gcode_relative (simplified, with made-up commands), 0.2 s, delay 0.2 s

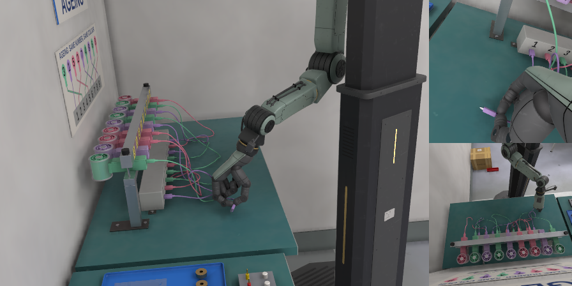R 15 443 24, -32 2 -95, 74 63 -24, 0, tips 22 46 129, 25 64 131, 8 52 77, -14 50 69. Base. Camera -986 1089 713, 80 -47 -38, -53 -84 -7

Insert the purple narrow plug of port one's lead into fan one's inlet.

G91 G1 X14.5 Y-27.9 Z6.2 A1.0 B-0.2 C-8.6 S0.0
M100 (ring) 0.0 1.8 -0.5
